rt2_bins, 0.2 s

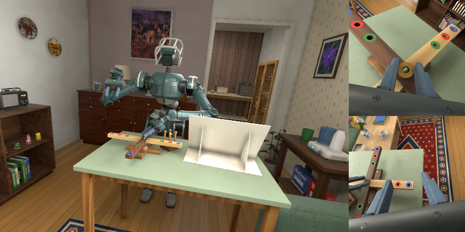R 463 -266 1092, 74 19 -64, 25 -97 0, 52. L 531 -17 888, 50 -65 -58, -80 -60 -1, 29. Base. Camera 1491 283 1264, -96 -13 -24, -16 98 9

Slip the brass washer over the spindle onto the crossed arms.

0 128 128 128 128 128 128 135 128 129 127 128 128 128 255 128 128 128
